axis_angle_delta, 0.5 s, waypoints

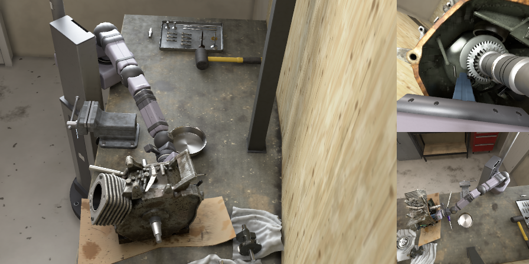R -278 -792 133, -57 -82 -2, -47 35 -81, 0. Camera -946 -1516 1504, 50 47 -72, 72 -70 4

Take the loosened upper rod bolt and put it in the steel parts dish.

position: 1.8 2.1 -0.4; rotation: -0.21 -0.98 -0.03 1.9; gripper: 2.0
